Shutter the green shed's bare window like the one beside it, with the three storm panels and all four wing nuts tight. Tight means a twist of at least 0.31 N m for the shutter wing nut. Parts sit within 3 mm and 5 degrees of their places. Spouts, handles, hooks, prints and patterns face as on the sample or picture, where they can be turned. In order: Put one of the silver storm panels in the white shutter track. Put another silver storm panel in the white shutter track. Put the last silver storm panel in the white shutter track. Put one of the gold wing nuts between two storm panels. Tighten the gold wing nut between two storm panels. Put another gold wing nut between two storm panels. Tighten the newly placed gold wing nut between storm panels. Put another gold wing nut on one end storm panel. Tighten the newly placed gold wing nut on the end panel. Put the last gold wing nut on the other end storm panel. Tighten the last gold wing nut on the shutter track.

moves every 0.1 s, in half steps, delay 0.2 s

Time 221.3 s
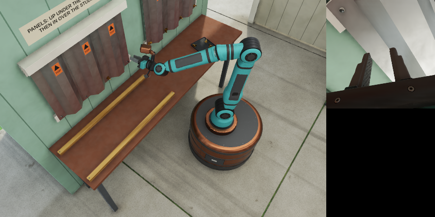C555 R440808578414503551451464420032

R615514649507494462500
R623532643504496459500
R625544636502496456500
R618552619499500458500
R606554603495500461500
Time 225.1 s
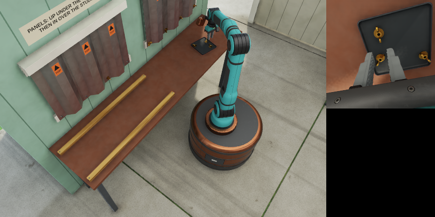C555 R585862678499600500419499442023

R502554496500496497500
R502566496
R502564496
R502558499500498500500
R502548499
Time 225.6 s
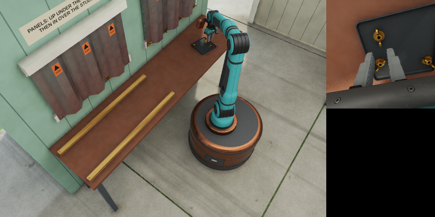C555 R585869678500600500420500440023

R502538499
hold
R500512497
hold
hold
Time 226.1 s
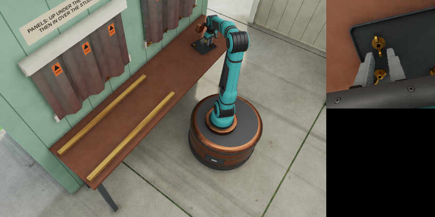C555 R585878678501600500420500440023

hold
R502498499500500500477
hold
hold
hold
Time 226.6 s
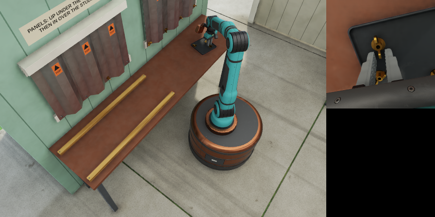C555 R585879678501600500420500440006

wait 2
R502484499
R502464499
R506428495
R510396490
R495368476510492503500
R468356464523482508500
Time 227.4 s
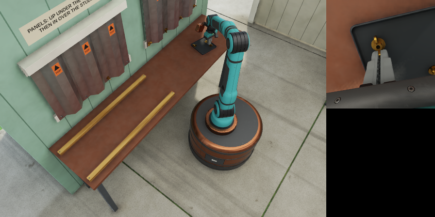C555 R585875678501600500420500440002

R422364453535470513500
R383378451544462519500
R350396450546458525500
R334408450548456527500
R328416445547456529500
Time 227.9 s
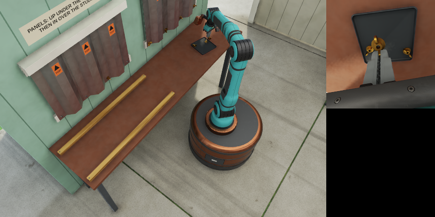C555 R574849671493598517430508429002

R327420440546456531500
R328420432544456532500
R331418425544458532500
R333416415544460535500
R339414409542462536500
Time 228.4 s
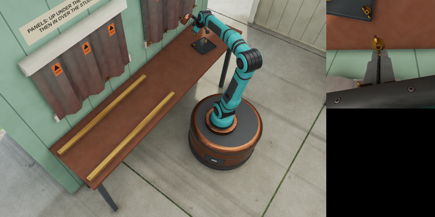C555 R541833660468586540450521416002

R346412398542462536500
R351412392541464537500
R359408383541466537500
R367406377540468540500
R377402370539470541500
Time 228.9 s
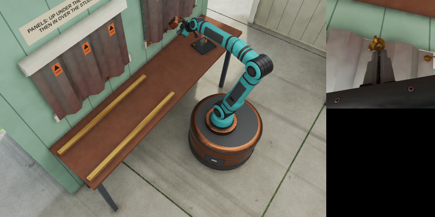C555 R514818645443566550464535413002

R385400364537472542500
R393398358535474543500
R398398354534478542500
R398400354531482542500
R393404355530486540500
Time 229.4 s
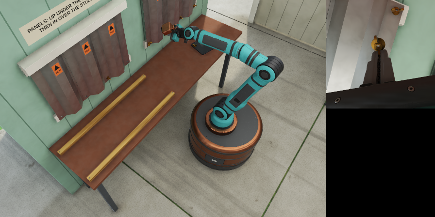C555 R490800621421535550470548418002

R381420359525490536500
R371436362521494532500
R362460366516498525500
R357478370514502519500
R355500371510504513500
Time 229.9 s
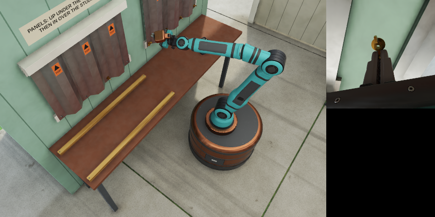C555 R466783592411503546463555425002

R355516371509506508500
R363530368508506504500
R370540368507508500500
R379550363508510497500
R387556360508510494500
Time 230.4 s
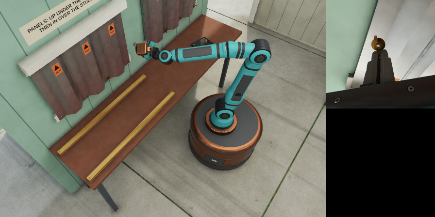C555 R441783571413494549457557430002

R394564357508510491500
R400568355510510490500
R406574353510510490500
R411578352510508487500
R417582350510508487500
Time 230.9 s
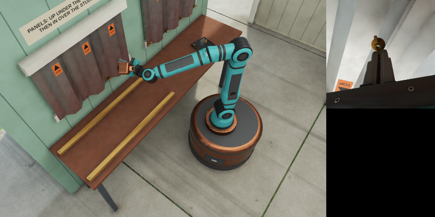C555 R419794545416495554455562436002

R421582349510508487500
R424588349510508487500
R424590352512508486500
R420592355513508488500
R415592364513506488500
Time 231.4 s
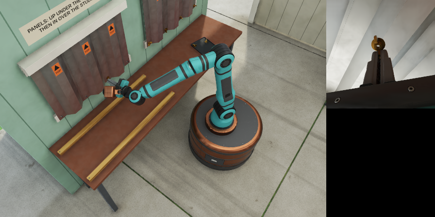C555 R402810516419498559457570443002

R399588386512504489500
R385576421511502492500
R379550479
R387524530503500498500
R412504556
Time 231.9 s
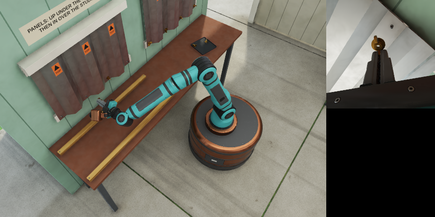C555 R384827492422500562461578451002

R440496553
R467496535
hold
hold
hold
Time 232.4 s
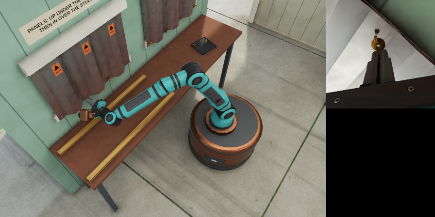C555 R367830498422500562462579452002

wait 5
R502496503
hold
hold
hold
R501500504
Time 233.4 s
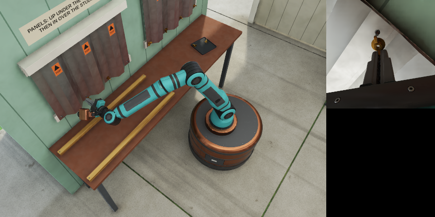C555 R366830499422500562462579452002

R500502510
R500502513
R498502514
R498502514
R498502514
R497502512
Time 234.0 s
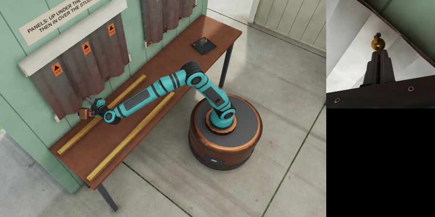C555 R366831501422500562462579452002

R496500511
R493500510
R491498512
R490498510
R490498510
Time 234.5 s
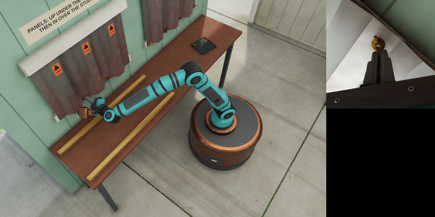C555 R365832503422500562462579452002

R490498510
R492496509
hold
R496496505
hold
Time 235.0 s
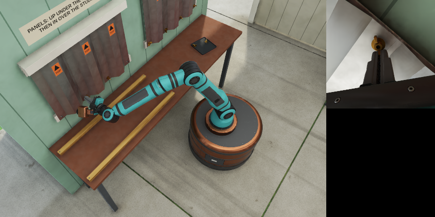C555 R363832505422500562462579452002

hold
R502492506472500523500
R508490507445500544500
R510488510421500562500
R511488512417502565540
R508492511436502551540
R506494508461502532540
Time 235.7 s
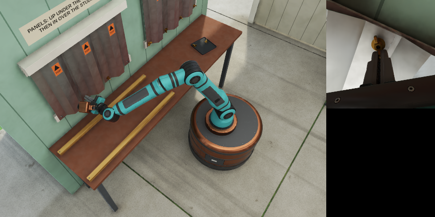C555 R364831506421501562448554434002

R505496504484500515520
hold
R503496500498500501500
R503498500506500495500
R505516504538500471500
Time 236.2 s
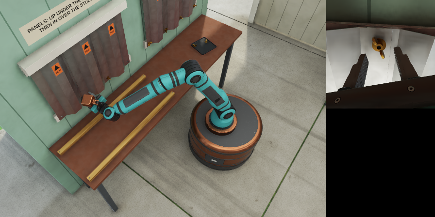C555 R364831507422500562440528425046

R512536509575500443500
R516550515605500420500
R520552520620500407500
R524550525625500403500
R524544525621500404500
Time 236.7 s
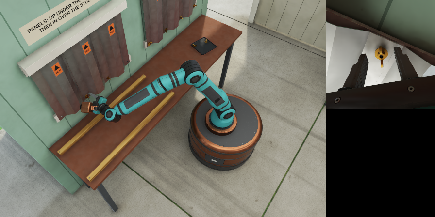C555 R366837508422499562459575449046

R509542508590500430500
R490538487553500457500
R473524465
R464508452
R467482453
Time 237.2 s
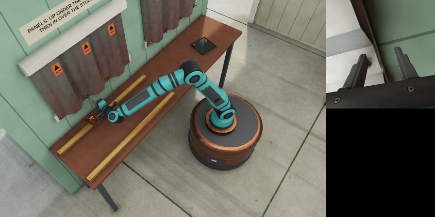C555 R367845510421499562498600499046

R475460464
R494448489
R514444515
R529458536
R539478548
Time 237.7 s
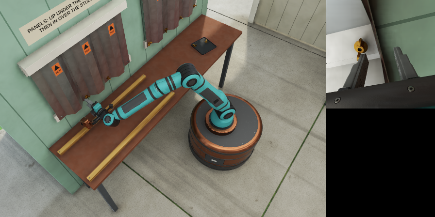C555 R362842504422500562500600500045

R540506550
R531530542
R512546516
R494550492
R477538470
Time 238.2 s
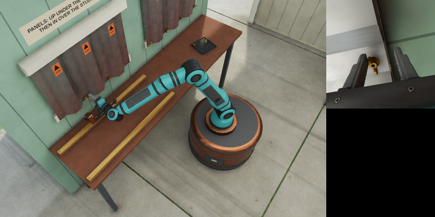C555 R368841511421500562500600500046

R465520454
R463494451
R470468457
R487452480
R505444504
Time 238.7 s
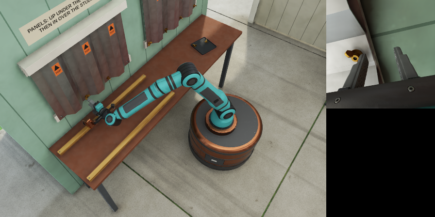C555 R363845506422500562499600500046

R523452528
R535468543
R540498550
R538520547
R519542526
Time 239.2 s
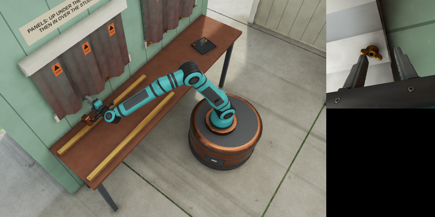C555 R365838507421500562500600500046

R502550503
R483542478
R470530460
R463504451
R467480453
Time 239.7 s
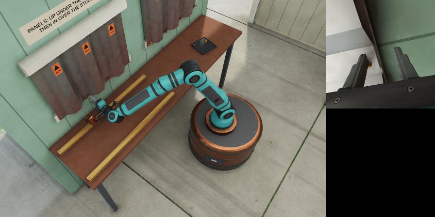C555 R367845510421499562499600500046

R479456468
R497446492
R517448520
R532460539
R539486548
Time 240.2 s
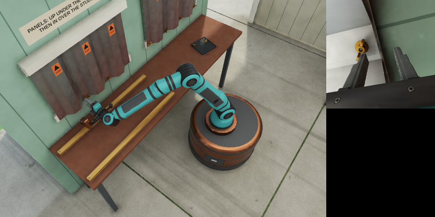C555 R362840505422500562500600500046

R540510550
R528534534
R510550513
R489546486
R475536466
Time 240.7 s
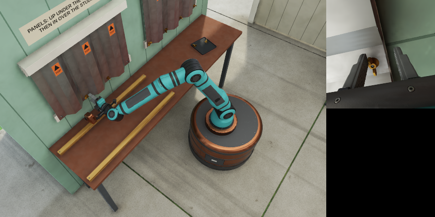C555 R368841512421500562500600500046

R464514452
R463490451
R471464462
R490448483
R511446512
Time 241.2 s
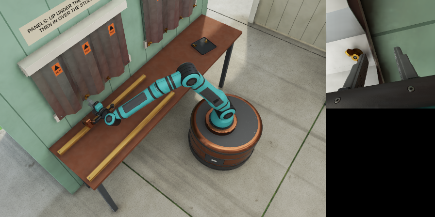C555 R362845506422500562499600500046

R527452532
R538476547
R540496550
R528496534
R507488510
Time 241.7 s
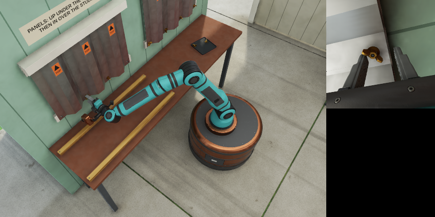C555 R365838508421500562500600500046

R492478489
R483474478
R486480481
hold
hold
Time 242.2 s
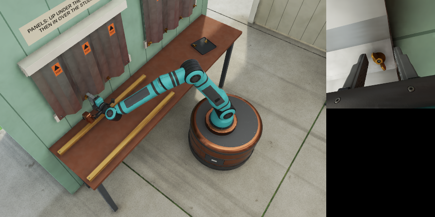C555 R365836510421500562500600500046

R500496497
hold
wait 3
R498498501500500500487
R495498504500500500460
R495496504500500500460
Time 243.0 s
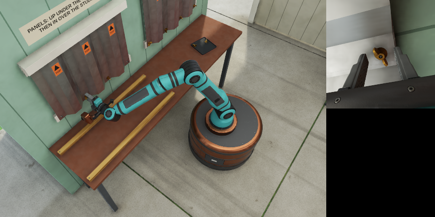C555 R364835508421500562500600500046

R497496502500500500480
hold
R498498501494500505500
R498498501466500528500
R498498501431500555500
R498498501404500575500
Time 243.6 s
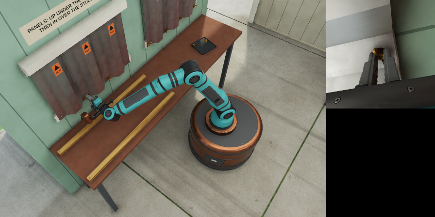C555 R364835509421500562499600500012

R498498501391500585500
R498498501389500586500
R498498501393500584500
R498498501399500579500
R498498501407498573500
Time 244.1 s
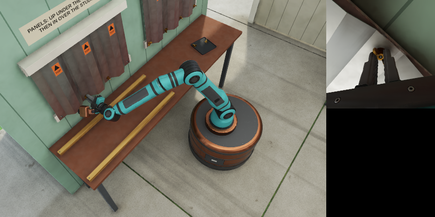C555 R364835509422500562460576449012

R498496501417498565500
R498496501428500557500
R498496501447500543500
hold
hold
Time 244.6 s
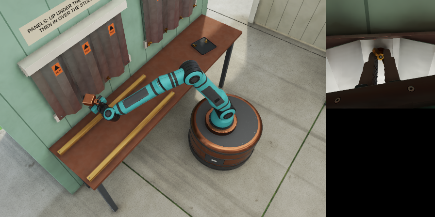C555 R364835509422500562439513422012

hold
hold
hold
R503496500500500500500
hold
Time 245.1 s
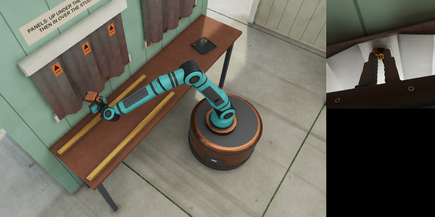C555 R364835509422500562438499422012

hold
hold
R503498500498500501518
hold
hold
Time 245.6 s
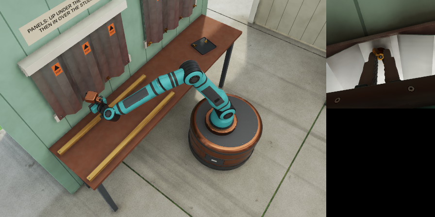C555 R364835509422500562438500422012

hold
hold
hold
R511496492494500505500
R524496482492500506500
R551498459
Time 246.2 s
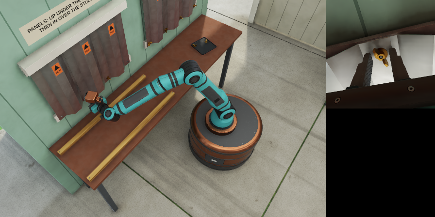C555 R364835509422500562438499422030

R578496441
R605484440498500504500
R622466456496498505500
R622438506493498508500
R614414554490496510500
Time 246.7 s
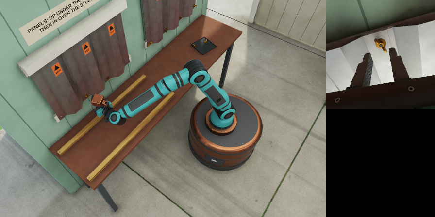C555 R375834500421500562438494422030

R599398598488496511500
R588394619487494512500
R580394630487492512500
R577394635488492514497
R578396639490490513500
